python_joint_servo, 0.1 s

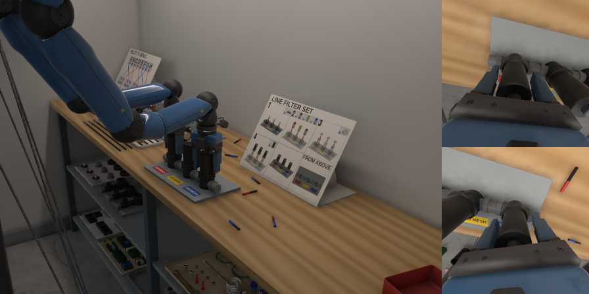R joints -12 26 71 0 -97 168, 580 -106 88, 0 0 -100, 42 -91 0, 68. L joints -12 25 72 0 -97 -167, 579 114 88, 0 0 -100, 2 -100 0, 68. Torso joints 818. Base. Camera -235 -1323 711, 54 76 -35, 81 -58 0
right.servo_j([-0.216, 0.450, 1.238, 0.000, -1.687, 2.924])
right.gripper.move(0.068)
left.servo_j([-0.202, 0.442, 1.253, -0.001, -1.693, -2.922])
left.gripper.move(0.068)
torso.move(0.818)
base.move(0.000, 0.000, 0.000)

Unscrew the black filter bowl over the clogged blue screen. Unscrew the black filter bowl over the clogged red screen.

right.servo_j([-0.217, 0.454, 1.234, 0.000, -1.688, 2.924])
right.gripper.move(0.037)
left.servo_j([-0.200, 0.442, 1.253, -0.001, -1.695, -2.923])
left.gripper.move(0.037)
